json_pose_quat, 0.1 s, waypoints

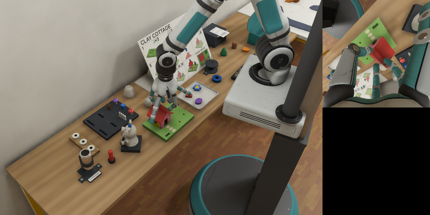R 405 215 137, 2 -1 -100, 96 -28 2, 41, tips 0 -28 147, 112 -36 129, 17 24 147, -17 23 147, -112 -37 130. Base. Camera -31 1097 1083, 33 -64 -70, -89 -46 0
{"arm": {"position": [0.405, 0.215, 0.137], "rotation": [0.009, 0.801, 0.599, 0.005], "gripper": 0.041, "thumb": [0.000, -0.028, 0.147], "index": [0.112, -0.036, 0.129], "middle": [0.017, 0.024, 0.147], "ring": [-0.017, 0.023, 0.147], "little": [-0.112, -0.037, 0.130]}, "base": [0.000, 0.000, 0.000]}

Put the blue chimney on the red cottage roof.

{"arm": {"position": [0.415, 0.212, 0.181], "rotation": [0.007, 0.881, 0.473, 0.005], "gripper": 0.033, "thumb": [0.000, -0.024, 0.146], "index": [0.112, -0.036, 0.130], "middle": [0.015, 0.020, 0.147], "ring": [-0.014, 0.020, 0.146], "little": [-0.113, -0.037, 0.129]}}
